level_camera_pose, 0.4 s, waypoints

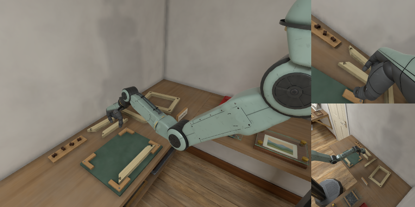R -235 640 783, 0 100 -1, -81 0 58, 36, tips 20 18 149, 19 94 150, 8 52 89, -13 48 79. Base. Camera 720, 0 54 84, 100 -1 0
R441660446500600499419500558036t500500500i500500500m500500500r500500500 B500500500

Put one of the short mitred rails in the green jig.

R434664457500600500419500559036
